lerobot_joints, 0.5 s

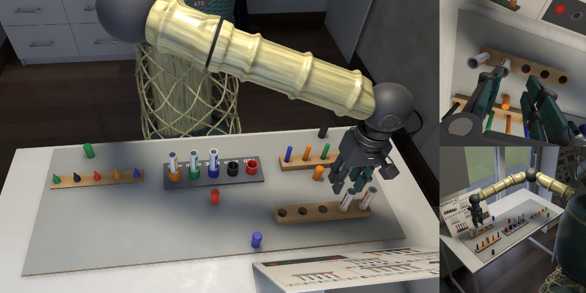R joints 102 4 68 71 109 75 -107, 830 167 135, -2 0 -100, -20 -98 1, 39. Torso joints 661. Camera 1170 -267 781, -61 22 -76, 32 95 2
{"j1.pos": 101.7, "j2.pos": 4.3, "j3.pos": 68.4, "j4.pos": 70.9, "j5.pos": 109.3, "j6.pos": 75.4, "j7.pos": -106.8, "grip.pos": 35, "t1.pos": 661.0}

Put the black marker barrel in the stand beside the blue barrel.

{"j1.pos": 100.7, "j2.pos": 1.8, "j3.pos": 68.5, "j4.pos": 66.7, "j5.pos": 109.0, "j6.pos": 75.6, "j7.pos": -108.0, "grip.pos": 35, "t1.pos": 661.0}
